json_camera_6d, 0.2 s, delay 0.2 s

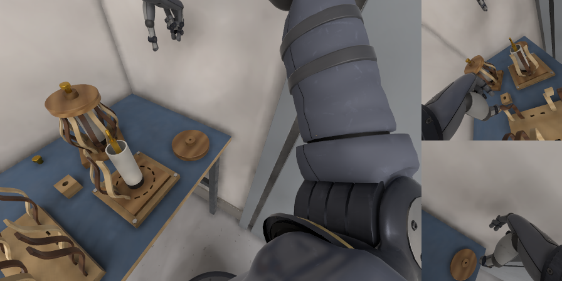R -124 -280 513, 0 68 74, 53 -62 57, 72, tips 15 3 125, 24 90 126, 7 90 125, -10 40 66, -21 39 59. L -469 67 351, 3 62 78, -38 73 -57, 12, tips 15 -28 125, 15 -66 125, 7 -44 74, -10 -40 66, -22 -39 59. Base. Camera 570, 0 -68 -73
{"right": {"position": [-0.124, -0.280, 0.513], "rotation": [-0.848, -0.389, 0.361, 0.530, -0.625, 0.573], "gripper": 0.072, "thumb": [0.015, 0.003, 0.125], "index": [0.024, 0.090, 0.126], "middle": [0.007, 0.090, 0.125], "ring": [-0.010, 0.040, 0.066], "little": [-0.021, 0.039, 0.059]}, "left": {"position": [-0.469, 0.067, 0.351], "rotation": [0.925, 0.276, -0.260, -0.377, 0.733, -0.566], "gripper": 0.012, "thumb": [0.015, -0.028, 0.125], "index": [0.015, -0.066, 0.125], "middle": [0.007, -0.044, 0.074], "ring": [-0.010, -0.040, 0.066], "little": [-0.022, -0.039, 0.059]}, "base": [0.000, 0.000, 0.000]}

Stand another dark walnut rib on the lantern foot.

{"right": {"position": [-0.124, -0.280, 0.513], "rotation": [-0.848, -0.389, 0.361, 0.530, -0.625, 0.573], "gripper": 0.072, "thumb": [0.015, 0.004, 0.125], "index": [0.024, 0.090, 0.126], "middle": [0.007, 0.090, 0.125], "ring": [-0.010, 0.040, 0.066], "little": [-0.021, 0.038, 0.059]}, "left": {"position": [-0.477, 0.097, 0.377], "rotation": [0.866, 0.370, -0.337, -0.499, 0.690, -0.524], "gripper": 0.012, "thumb": [0.015, -0.028, 0.125], "index": [0.015, -0.065, 0.125], "middle": [0.007, -0.044, 0.075], "ring": [-0.010, -0.040, 0.066], "little": [-0.021, -0.039, 0.060]}, "base": [0.000, 0.000, 0.000]}
